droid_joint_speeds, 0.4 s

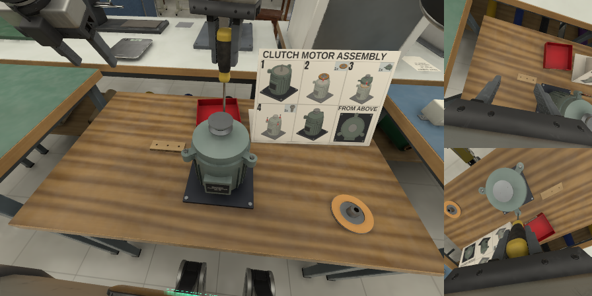R joints 110 -1 -89 58 -73 101 -105, 482 42 329, 0 0 -100, 24 97 0, 29. L joints 109 69 -86 110 -93 90 43, 466 321 318, 41 2 -91, 4 -100 0, 70. Torso joints 363. Base. Head 6 51. Camera 115 8 490, 63 7 -78, 11 -99 0

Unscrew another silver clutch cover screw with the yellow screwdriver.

[0.03, -0.01, 0.04, -0.04, 0.00, 0.06, -0.56, 1.00, 0.00, 0.00, 0.00, 0.01, 0.00, 0.00, 0.00, 0.37, 0.000, 0.000, 0.000, 0.000, 0.00, 0.00]
